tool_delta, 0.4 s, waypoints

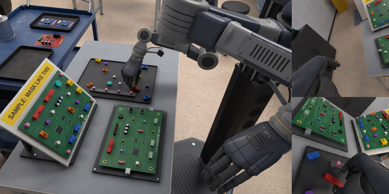R -32 720 807, 0 100 0, -53 0 -85, 12, tips 15 28 124, 15 66 126, 7 43 74, -10 40 66, -21 40 59. L 200 443 238, 0 100 0, 94 0 33, 96, tips 15 12 123, 21 -106 124, 4 -106 125, -13 -107 122, -28 -104 102. Base. Camera 751, 3 70 71, 100 -4 0

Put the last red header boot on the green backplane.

R500500510500499500501t500499500i500501500m500500500r500500499l500499500 L500500501500500500500 B500500500
